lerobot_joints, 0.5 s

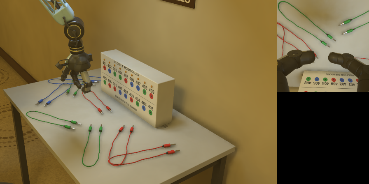R joints 59 25 29 125 -17 31 -118, 506 -286 258, 7 1 -100, -18 98 0, 24, tips 0 -27 158, 30 125 157, 0 21 160, -30 125 157. Torso joints 663. Base. Camera 136 -1589 888, 40 81 -43, 90 -43 3
{"j1.pos": 58.6, "j2.pos": 25.0, "j3.pos": 28.7, "j4.pos": 124.8, "j5.pos": -17.4, "j6.pos": 31.2, "j7.pos": -118.2, "grip.pos": 16, "thumb_x.pos": 0.0, "thumb_y.pos": -27.2, "thumb_z.pos": 158.1, "index_x.pos": 30.3, "index_y.pos": 124.5, "index_z.pos": 156.9, "middle_x.pos": 0.0, "middle_y.pos": 20.6, "middle_z.pos": 160.0, "ring_x.pos": -30.3, "ring_y.pos": 124.5, "ring_z.pos": 156.9, "t1.pos": 663.3, "forward.pos": 0.0, "left.pos": 0.0, "turn_left.pos": 0.0}

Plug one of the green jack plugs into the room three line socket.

{"j1.pos": 51.8, "j2.pos": 22.7, "j3.pos": 23.0, "j4.pos": 127.6, "j5.pos": -22.6, "j6.pos": 26.6, "j7.pos": -109.0, "grip.pos": 11, "thumb_x.pos": 0.0, "thumb_y.pos": -21.7, "thumb_z.pos": 156.3, "index_x.pos": 30.3, "index_y.pos": 122.2, "index_z.pos": 158.3, "middle_x.pos": 0.0, "middle_y.pos": 15.4, "middle_z.pos": 157.9, "ring_x.pos": -30.3, "ring_y.pos": 122.2, "ring_z.pos": 158.3, "t1.pos": 663.3, "forward.pos": -0.3, "left.pos": 0.0, "turn_left.pos": 0.0}
